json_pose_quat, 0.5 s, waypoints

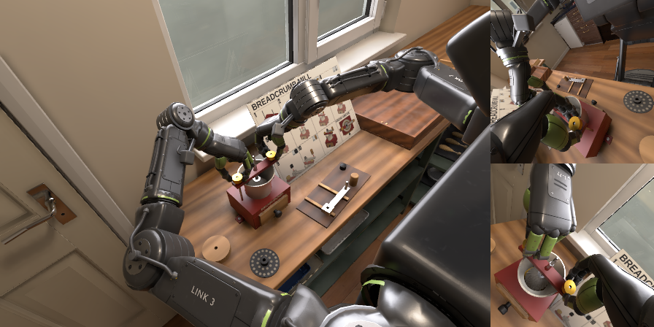R 494 -61 178, 0 0 -100, 97 24 0, 20, tips 15 28 124, 24 64 125, 6 62 125, -10 42 56, -22 42 51. L 495 65 179, 0 0 -100, 51 86 0, 22, tips 15 -28 124, 24 -65 126, 7 -65 125, -10 -42 57, -22 -42 51. Base. Camera 63 296 682, 62 -38 -69, -62 -77 -13
{"right": {"position": [0.494, -0.061, 0.178], "rotation": [0.003, -0.617, -0.787, 0.000], "gripper": 0.020, "thumb": [0.015, 0.028, 0.124], "index": [0.024, 0.064, 0.125], "middle": [0.006, 0.062, 0.125], "ring": [-0.010, 0.042, 0.056], "little": [-0.022, 0.042, 0.051]}, "left": {"position": [0.495, 0.065, 0.179], "rotation": [0.002, 0.265, 0.964, 0.001], "gripper": 0.022, "thumb": [0.015, -0.028, 0.124], "index": [0.024, -0.065, 0.126], "middle": [0.007, -0.065, 0.125], "ring": [-0.010, -0.042, 0.057], "little": [-0.022, -0.042, 0.051]}, "base": [0.000, 0.000, 0.000]}

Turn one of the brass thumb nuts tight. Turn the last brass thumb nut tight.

{"right": {"position": [0.494, -0.060, 0.178], "rotation": [0.000, -0.708, -0.707, 0.000], "gripper": 0.005, "thumb": [0.018, 0.041, 0.121], "index": [0.023, 0.058, 0.123], "middle": [0.006, 0.055, 0.123], "ring": [-0.011, 0.043, 0.056]}, "left": {"position": [0.494, 0.065, 0.180], "rotation": [0.001, 0.382, 0.924, 0.001], "gripper": 0.007, "thumb": [0.015, -0.038, 0.122], "index": [0.024, -0.060, 0.124], "middle": [0.006, -0.060, 0.124], "ring": [-0.010, -0.042, 0.056], "little": [-0.021, -0.041, 0.051]}}
